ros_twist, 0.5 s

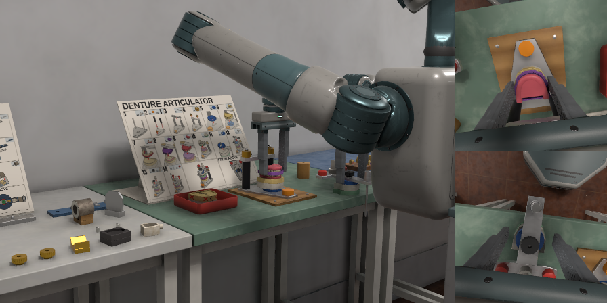R 422 -181 870, 0 0 -100, 1 100 0, 82. L 546 10 896, 0 0 -100, 0 100 0, 62. Base. Camera -615 1078 1220, 78 -61 -17, -61 -79 1

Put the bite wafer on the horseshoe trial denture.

right_twist: {linear: {x: 0.001, y: 0.000, z: -0.046}, angular: {x: 0.00, y: 0.00, z: 0.00}}
right_gripper: {position: 0.082}
left_twist: {linear: {x: 0.000, y: 0.000, z: 0.000}, angular: {x: 0.00, y: 0.00, z: 0.00}}
left_gripper: {position: 0.052}
cmd_vel: {linear: {x: 0.000, y: 0.000}, angular: {z: 0.000}}
